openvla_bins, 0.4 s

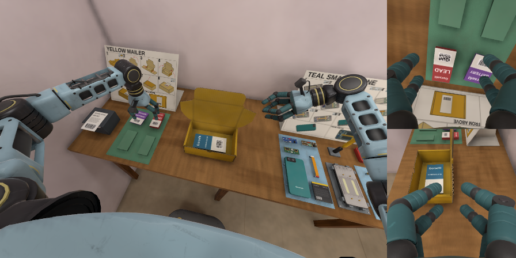R 288 -78 551, -79 18 58, 22 -80 56, 25, tips 18 -21 131, 19 21 131, -19 21 131, -19 -20 131. L -224 -69 668, 1 58 82, -100 -4 4, 86, tips 18 51 131, 19 -52 131, -19 -51 131, -19 51 131. Base. Head 12 55. Camera 628, 0 -57 -82

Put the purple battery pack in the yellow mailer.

128 128 128 128 128 128 59 128 128 128 128 128 128 128 128 128 128 128 128 79 110 158 128 151 163 196 128 128 128 128 128 128 128 128 128 128 128 128 128 128 128 128 128
